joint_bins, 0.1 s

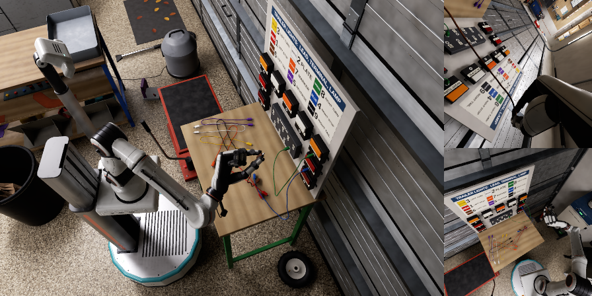R joints 38 11 106 -37 -117 4, 660 -119 552, 93 20 29, -22 98 3, 0, tips 19 53 175, 23 81 177, 10 64 88, -15 61 79, -31 60 72. Torso joints 578. Base. Camera 557 -707 1564, -2 53 -85, 100 -5 -5

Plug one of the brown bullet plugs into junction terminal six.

125 123 125 130 131 129 0 128 128 128 128 128 128 128 128 128 128 128 128 128 128 128 128 128 128 128
